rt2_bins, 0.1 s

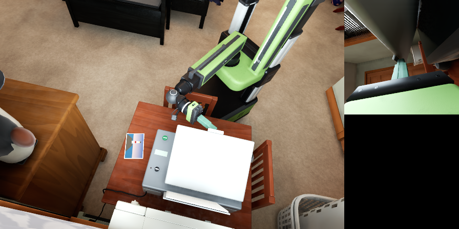R 543 403 263, -20 98 6, -1 5 -100, 0. Camera 983 625 1053, -34 -41 -85, -84 54 8

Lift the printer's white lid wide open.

0 136 135 140 139 131 128 255
